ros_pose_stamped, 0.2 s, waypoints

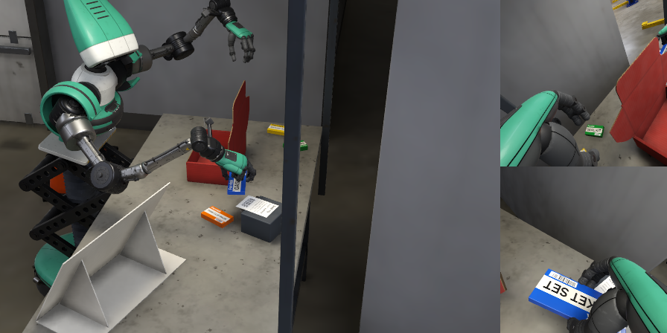R 670 -252 917, -4 32 -95, 98 19 2, 51, tips 15 15 124, 24 80 125, 7 80 125, -10 43 56, -22 42 51. L 554 249 1116, 9 -24 -97, -89 41 -18, 44, tips 15 -18 124, 24 -76 125, 6 -76 125, -10 -40 66, -22 -39 59. Base. Camera 1139 -2025 2071, -20 83 -52, 97 23 0
right_pose: {position: {x: 0.6704, y: -0.2519, z: 0.9174}, orientation: {x: -0.627, y: -0.762, z: -0.111, w: 0.119}}
right_gripper: {position: 0.0505}
right_thumb: {thumb_x: 0.0148, thumb_y: 0.0147, thumb_z: 0.1243}
right_index: {index_x: 0.0235, index_y: 0.0802, index_z: 0.1254}
right_middle: {middle_x: 0.0067, middle_y: 0.0803, middle_z: 0.1251}
right_ring: {ring_x: -0.0098, ring_y: 0.0432, ring_z: 0.0556}
right_little: {little_x: -0.0220, little_y: 0.0417, little_z: 0.0509}
left_pose: {position: {x: 0.5542, y: 0.2488, z: 1.1158}, orientation: {x: 0.528, y: -0.840, z: 0.125, w: 0.025}}
left_gripper: {position: 0.0436}
left_thumb: {thumb_x: 0.0152, thumb_y: -0.0176, thumb_z: 0.1240}
left_index: {index_x: 0.0239, index_y: -0.0759, index_z: 0.1252}
left_middle: {middle_x: 0.0059, middle_y: -0.0764, middle_z: 0.1249}
left_ring: {ring_x: -0.0101, ring_y: -0.0401, ring_z: 0.0659}
left_little: {little_x: -0.0217, little_y: -0.0390, little_z: 0.0593}
base: {forward: 0.0000, left: 0.0000, turn_left: 0.000}

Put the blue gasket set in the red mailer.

right_pose: {position: {x: 0.6187, y: -0.2716, z: 0.9179}, orientation: {x: -0.622, y: -0.767, z: -0.105, w: 0.123}}
right_gripper: {position: 0.0361}
right_thumb: {thumb_x: 0.0158, thumb_y: 0.0327, thumb_z: 0.1213}
right_index: {index_x: 0.0233, index_y: 0.0715, index_z: 0.1245}
right_middle: {middle_x: 0.0057, middle_y: 0.0713, middle_z: 0.1231}
right_ring: {ring_x: -0.0099, ring_y: 0.0434, ring_z: 0.0554}
right_little: {little_x: -0.0217, little_y: 0.0417, little_z: 0.0509}
left_pose: {position: {x: 0.5544, y: 0.2488, z: 1.1155}, orientation: {x: 0.525, y: -0.841, z: 0.125, w: 0.025}}
left_gripper: {position: 0.0435}
left_thumb: {thumb_x: 0.0150, thumb_y: -0.0174, thumb_z: 0.1240}
left_index: {index_x: 0.0239, index_y: -0.0756, index_z: 0.1253}
left_middle: {middle_x: 0.0060, middle_y: -0.0756, middle_z: 0.1249}
left_ring: {ring_x: -0.0101, ring_y: -0.0402, ring_z: 0.0659}
left_little: {little_x: -0.0216, little_y: -0.0388, little_z: 0.0594}
